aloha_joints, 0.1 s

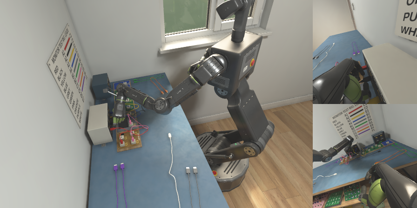R joints 6 36 -29 129 79 -58 29, 276 1 133, -49 72 -50, 82 57 0, 9, tips 18 30 106, 18 64 108, 7 43 74, -10 40 66, -21 39 59. L joints 34 47 -17 67 -1 -110 136, 431 645 72, 19 42 -89, 82 -56 -9, 11, tips 17 -29 107, 17 -66 108, 6 -43 70, -10 -41 59, -22 -40 54. Torso joints 426. Base. Camera -378 1005 898, 56 -52 -65, -72 -68 -9
[0.595, 0.814, -0.290, 1.163, -0.015, -1.912, 2.375, 0.11, 0.017, -0.029, 0.107, 0.017, -0.066, 0.108, 0.006, -0.043, 0.070, -0.010, -0.041, 0.059, -0.022, -0.040, 0.054, 0.112, 0.624, -0.499, 2.249, 1.376, -1.009, 0.502, 0.09, 0.018, 0.030, 0.106, 0.018, 0.064, 0.108, 0.007, 0.043, 0.074, -0.010, 0.040, 0.066, -0.021, 0.039, 0.059, 0.426, 0.000, 0.000, 0.000]

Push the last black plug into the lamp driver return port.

[0.575, 0.829, -0.275, 1.242, -0.008, -1.975, 2.370, 0.10, 0.017, -0.029, 0.106, 0.017, -0.065, 0.108, 0.006, -0.044, 0.073, -0.010, -0.040, 0.062, -0.022, -0.040, 0.056, 0.112, 0.624, -0.498, 2.249, 1.376, -1.009, 0.502, 0.10, 0.017, 0.029, 0.106, 0.017, 0.064, 0.108, 0.007, 0.043, 0.074, -0.010, 0.040, 0.066, -0.021, 0.039, 0.059, 0.426, 0.000, 0.000, 0.000]
